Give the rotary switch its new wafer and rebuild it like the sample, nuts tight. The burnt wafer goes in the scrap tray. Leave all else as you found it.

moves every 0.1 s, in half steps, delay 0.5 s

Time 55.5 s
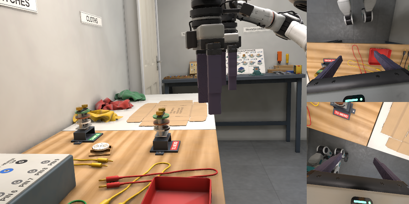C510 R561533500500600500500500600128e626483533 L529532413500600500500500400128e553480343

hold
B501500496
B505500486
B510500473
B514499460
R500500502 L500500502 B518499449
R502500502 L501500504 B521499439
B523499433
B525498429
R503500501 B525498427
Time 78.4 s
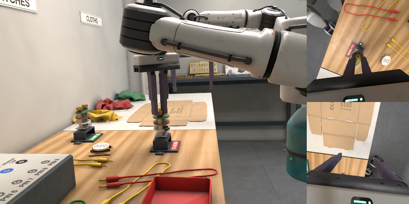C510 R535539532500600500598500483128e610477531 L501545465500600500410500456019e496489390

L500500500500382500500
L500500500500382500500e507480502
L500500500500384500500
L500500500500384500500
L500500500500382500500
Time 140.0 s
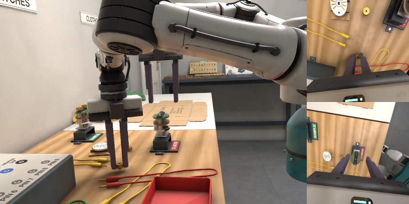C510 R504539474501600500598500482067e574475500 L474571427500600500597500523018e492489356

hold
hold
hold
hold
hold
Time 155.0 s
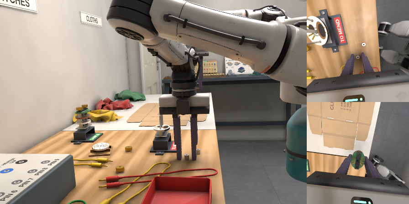C510 R535539532500600500598500483049e610477531 L518573441500600500598500479028e494481374

L474432551498498501500
L467442559498498501504
L464458567500498500500
L459474571500498500503
L462496565
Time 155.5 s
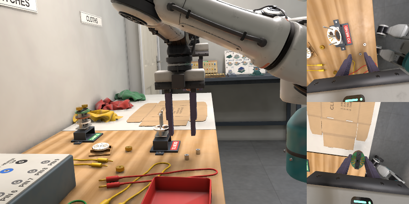C510 R535539532500600500598500483049e610477531 L515555446500600500598500480048e497475374

L471518554501498502500
L482538529
L493548508
L498552501
L500554500
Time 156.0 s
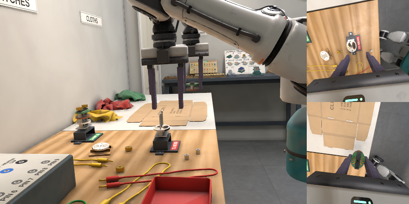C510 R535539532500600500598500483049e610477531 L506540463501600499598499482066e502473389

L500546500
L500534500e497508500
L500518500
hold
L500500500
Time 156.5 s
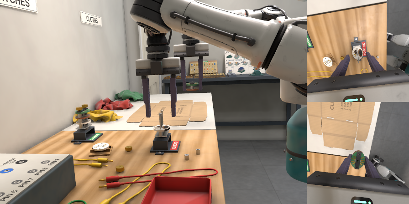C510 R535539532500600500598500483049e610477531 L502550471500600499598500483066e502479396

L500500500500500500479
hold
L500500500
hold
hold
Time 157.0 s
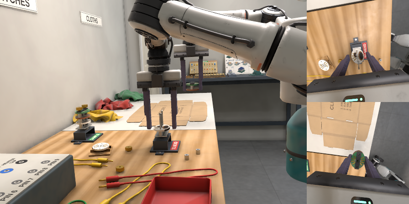C510 R535539532500600500598500483049e610477531 L502558471500600500598500483066e501482396

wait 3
L500480500
L500460500
L500450500
L500450500
L500452500
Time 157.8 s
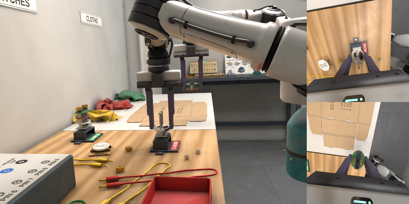C510 R535539532500600500598500483049e610477531 L502558471500600500598500483049e501482396

L502452496
L502464473
L501476446500498500500
L502496419
L503514401500496500500e477492403
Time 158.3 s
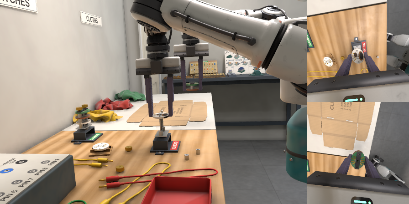C510 R535539532500600500598500483049e610477531 L502547471500600500599500483049e502478396

L504524392499496498500e482498397
L504524392499496498500
L504526392
L504526392499496498500
L504526392
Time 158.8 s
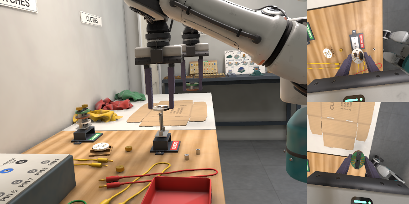C510 R535539532500600500598500483049e610477531 L503542454499600500599501484049e499473378

L504526392497496500500
L503526394497496500500e520532400
L503526394497496500500e529538398
L505526394497496500500
L504526395497496500500
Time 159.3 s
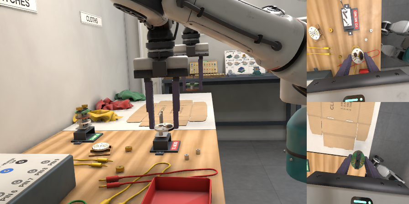C510 R535539532500600500598500483049e610477531 L504549424500600501599500487049e497478348

L503526394
L503524398499496498500
L504520418
L501514440
L498506468
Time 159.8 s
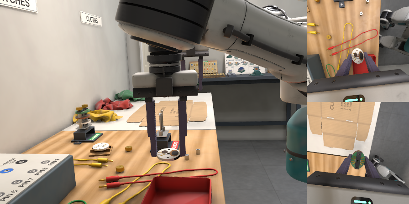C510 R535539532500600500598500483049e610477531 L504555398499600501600501491049e503488325

L500502490
hold
hold
hold
hold
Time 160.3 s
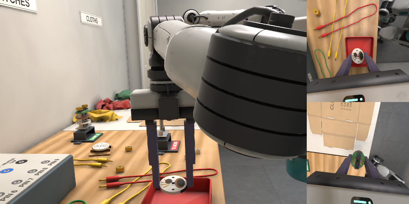C510 R535539532500600500598500483049e610477531 L505561376500600501600500493049e519507304

L497498500
hold
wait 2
L507510509
L514520517
L511534514
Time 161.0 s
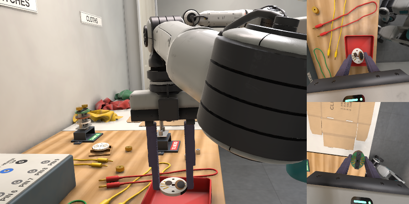C510 R535539532500600500598500483049e610477531 L505561375500600500600500493049e519508303

L505544503
L502542499
L500534500500500500511
L500518500
L500504500
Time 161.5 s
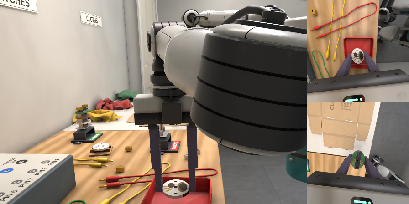C510 R535539532500600500598500483049e610477531 L506564378500600500600500493049e518507304

L500500500
hold
hold
L500486500
L500470500
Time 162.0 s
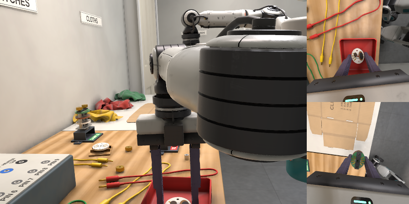C510 R535539532500600500598500483049e610477531 L507572378500600500600500493060e518508304

L500456500
L497450505
L482456529501498502500
L466468557503498500500e454442549
L455484576502498499500
L449498584503496500503
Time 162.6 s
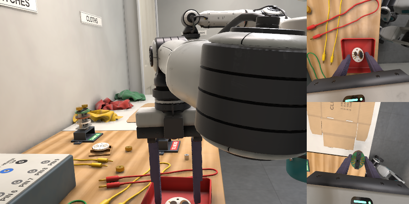C510 R535539532500600500598500483049e610477531 L507568378500600500600500493060e518508304

L449506587506496501500
L448506589
L448506589504498502500e462466581
L448506589506496501500e469472580
L447506588506496501500
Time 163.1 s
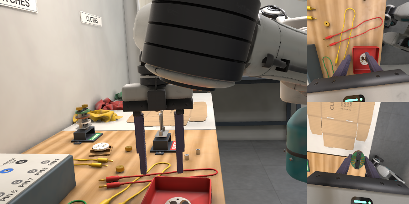C510 R535539532500600500598500483049e610477531 L499559391500600501600500495060e509497314

L447506588506496501500
L447506588
L447506588504498502500
L447506588506496501500
L447506588506496501503
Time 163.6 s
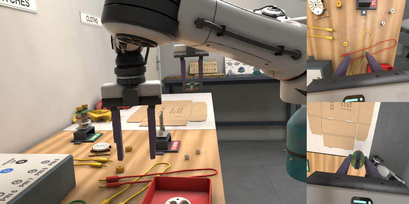C510 R535539532500600500598500483049e610477531 L485560416500600504600500498063e498486337

L447506588504498502500e499510592
L447506588505498503500
L447506585505496503500
L449506581
L460506565503498500500
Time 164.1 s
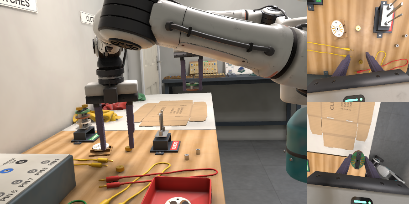C510 R535539532500600500598500483049e610477531 L471562440501600507600499502063e492486361

L472506545
L482504522
hold
L498500501501500502500
hold
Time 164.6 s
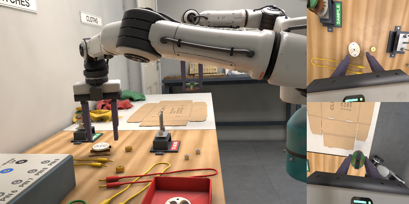C510 R535539532500600500598500483049e610477531 L457563464500599510600500504066e495492389

L499502498
L500514497498500501500
L500528497497500502500
L500532497497500502500
L500526497497500502500
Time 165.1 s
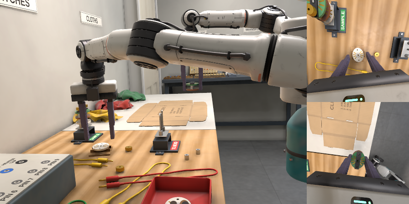C510 R535539532500600500598500483049e610477531 L455563468500599511600500504066e498496400

L500514497
hold
hold
L501500502500500500479
hold
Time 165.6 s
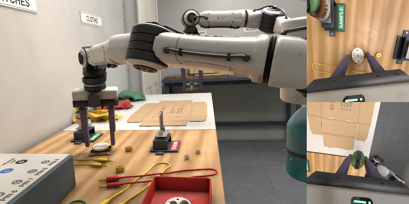C510 R535539532500600500598500483049e610477531 L455569468498600510600501504066e498498399

hold
hold
hold
hold
hold
hold
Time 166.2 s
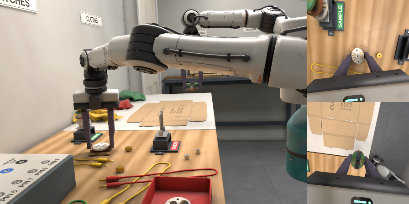C510 R535539532500600500598500483049e610477531 L455570468498600509600502504049e498498399

L500486500
L503470500
L518452501500504500500
L540440502500506500500
L561436503500508500500
L574440503499510498500
L579442504499512498500
L582444507499512498500e512454486
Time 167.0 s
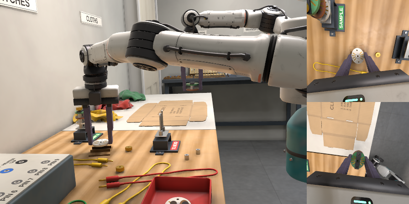C510 R535539532500600500598500483049e610477531 L456565468498600509600502504049e498497399

L585452504499510498500e513456487
L589460506499510498500
L592472506500512497500
L592484506502512499500
L571502505500508500500
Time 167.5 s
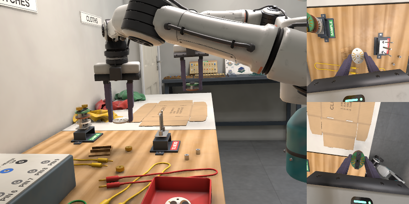C510 R535539532500600500598500483049e610477531 L474549469498600509600503494049e498485392

L545518502499504498500
L520518502
L506510501
hold
hold
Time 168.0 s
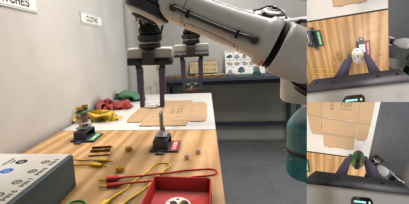C510 R535539532500600500598500483049e610477531 L498541470499600509599503484049e501475389

hold
L497500500
L497502500
L498508501
L498514501
L500524500
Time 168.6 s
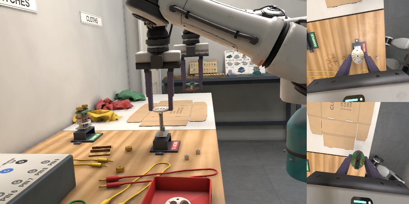C510 R535539532500600500598500483049e610477531 L503544470500600509599502483049e501475389

L500534500
L499540498
L500542500
L500538500
L500534500
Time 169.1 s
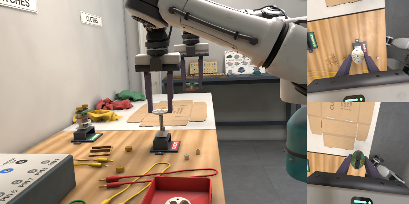C510 R535539532500600500598500483049e610477531 L502546471500600509599502483049e501476390

L500520500
hold
hold
L500500500500502500517
hold
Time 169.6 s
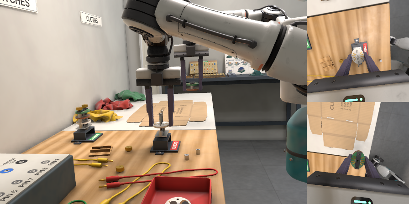C510 R535539532500600500598500483049e610477531 L502557471500600509599502483049e499481390

hold
hold
hold
hold
L500488500
L500466500e509478498
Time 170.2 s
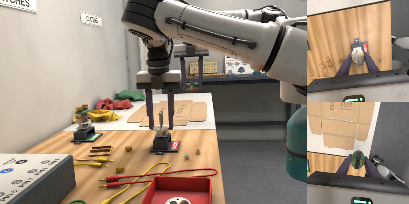C510 R535539532500600500598500483049e610477531 L502558471500600509598502482057e498482390

L500440500
L500422500
L509430485500500500490
L525456457497500500500
L536488436494502499477
L540516425494502499500
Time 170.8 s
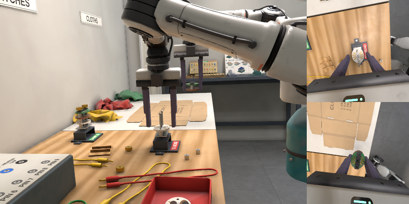C510 R535539532500600500598500483049e610477531 L502555471500600509598502482066e499480390

L540540428494502499491
L536558436494502499500
L529570446493502498495e490514477
L524576453492502499500
L521566463494502499497
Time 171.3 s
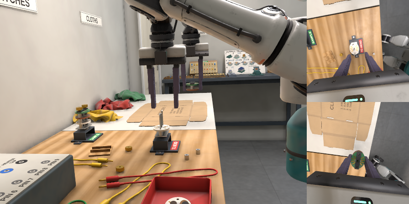C510 R535539532500600500598500483049e610477531 L507541462500600507598502482045e500473383

L516550472
L509530483497500500500
L505512493
L502502499
hold
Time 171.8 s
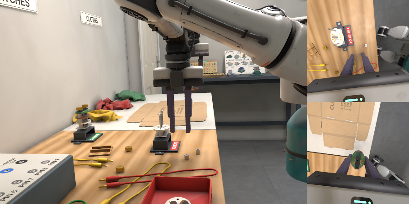C510 R535539532500600500598500483049e610477531 L516557445499600502598501480031e497475373

hold
L500516500
L500534500
L498538501
L498532501
L500520500
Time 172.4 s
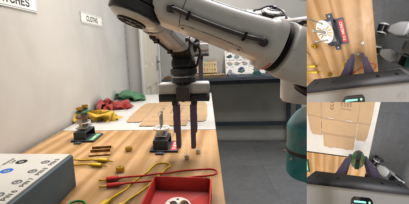C510 R535539532500600500598500483049e610477531 L518565441500600500598500479028e496478372

hold
hold
L498500501500500500472
hold
hold
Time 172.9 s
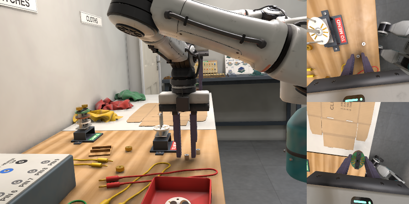C510 R535539532500600500598500483049e610477531 L518572441500600500598500479028e494481374

hold
hold
hold
hold
hold
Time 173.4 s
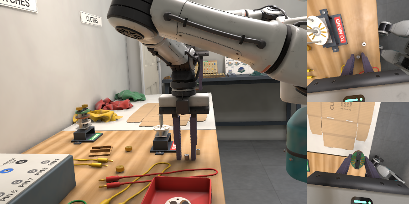C510 R535539532500600500598500483049e610477531 L518573441500600500598500479028e494482374

L500488500
L502476499
L502468499
L498462501e508478494
L493444513e512472499
L488424527e515470509
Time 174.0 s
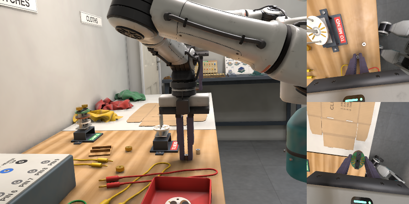C510 R535539532500600500598500483049e610477531 L518573441500600500598500479010e494482374

L482414542500498500500e517472522
L478416556e519474536
L471430569500498500500e521482555
L466446583500498500500
L462466591500498500500
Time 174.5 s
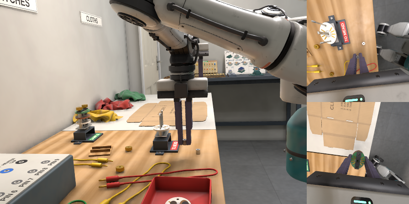C510 R535539532500600500598500483049e610477531 L516558444500600500598500479010e497475373

L461486592501498502500
L467506574
L476520550502498503500
L486520524
hold
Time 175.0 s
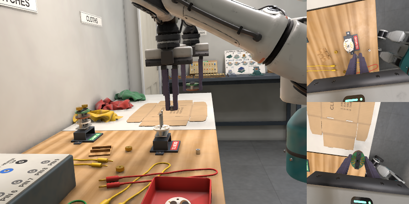C510 R535539532500600500598500483049e610477531 L508540465501600499598499481010e503472390

L500502500
hold
hold
L498502501
L500504503
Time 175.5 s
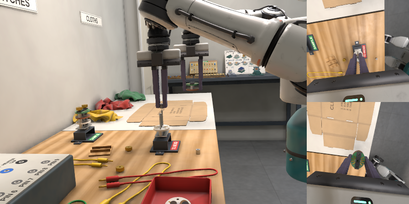C510 R535539532500600500598500483049e610477531 L503543476500600500598500482010e506477401

L501508502
L500514500
L499524498
L500534500
L500538500
L500540500
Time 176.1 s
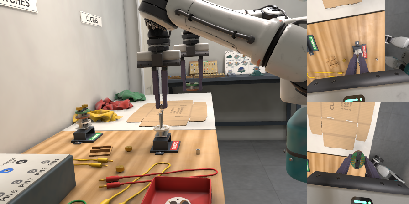C510 R535539532500600500598500483049e610477531 L503544477500600500598500483010e506477402

L500536500
L500528500
L500516500
L500506500
hold
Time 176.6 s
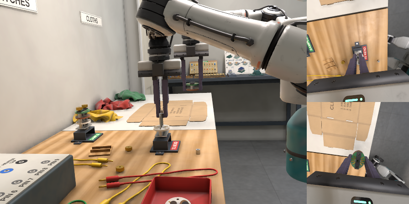C510 R535539532500600500598500483049e610477531 L503552477500600500598500482010e505480402

hold
L500502500500500500518
hold
hold
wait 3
L500488500
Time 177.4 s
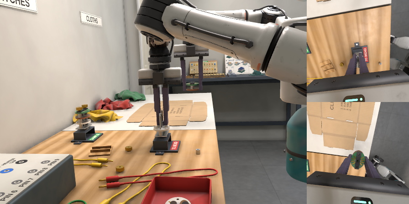C510 R535539532500600500598500483049e610477531 L503557477500600500598500483010e504482402

L500468500
L500446500
L500430500e516466500
L513434487
L536458464
L552486443500502500500
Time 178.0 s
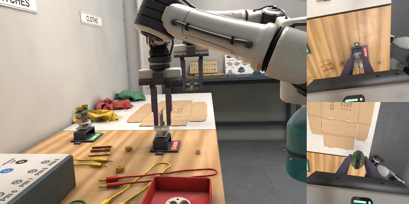C510 R535539532500600500598500483049e610477531 L503556477500600500598500483028e504482402

L560510434
L560532434499502498500
L555554441
L546572451499502498500e487508474
L537580460
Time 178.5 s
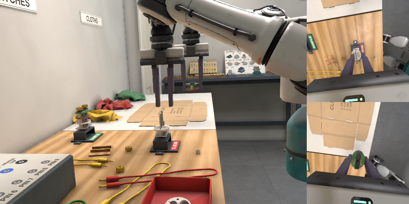C510 R535539532500600500598500483049e610477531 L508541471499600500598501482028e505472394

L529572469499502498500
L521556478
L513534487
L505512493
L502502499
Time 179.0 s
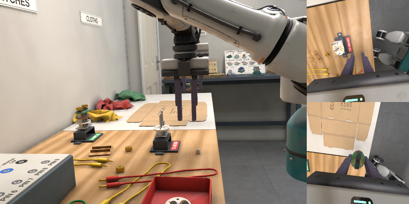C510 R535539532500600500598500483049e610477531 L522552456499600500598501480028e501472385

hold
hold
L500516500
L500534500
L501538502
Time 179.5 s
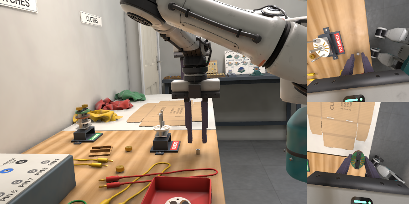C510 R535539532500600500598500483049e610477531 L527565451500600500598500480028e499476385

L501532502
L500520500
hold
hold
L500500500500500500472
hold
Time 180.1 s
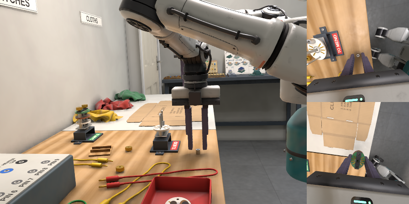C510 R535539532500600500598500483049e610477531 L527570451500600500598500479028e498479386

hold
hold
hold
hold
hold
